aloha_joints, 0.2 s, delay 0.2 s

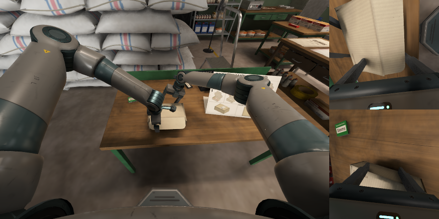R joints 80 17 -100 64 106 -58 37, 722 -12 54, -2 41 -91, 5 -91 -41, 100. L joints 102 14 -126 117 66 -61 23, 552 46 93, 30 1 -96, -95 -4 -30, 128. Torso joints 753. Base. Head 0 49. Camera 135 0 675, 66 0 -76, 0 -100 0
[1.779, 0.249, -2.204, 2.037, 1.151, -1.059, 0.406, 1.00, 1.396, 0.299, -1.753, 1.119, 1.858, -1.004, 0.647, 0.78, 0.753, 0.000, 0.000, 0.000, 0.001, 0.852]

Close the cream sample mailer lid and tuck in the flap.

[1.819, 0.262, -2.183, 1.941, 1.285, -1.028, 0.254, 0.84, 1.394, 0.298, -1.754, 1.121, 1.861, -1.005, 0.648, 0.78, 0.753, 0.000, 0.000, 0.000, -0.001, 0.850]
